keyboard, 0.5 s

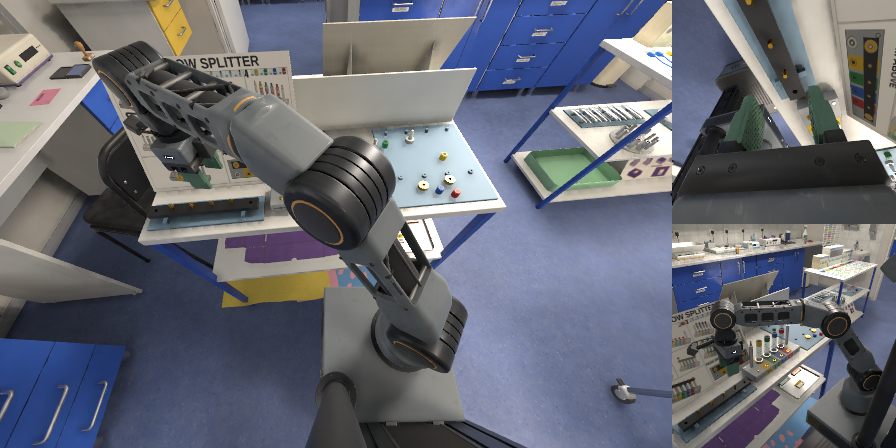R -277 353 342, 0 100 0, 12 0 99, 49. Base. Camera 495, 0 86 52, 100 0 0

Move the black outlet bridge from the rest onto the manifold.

> a48 f60 s12 q12
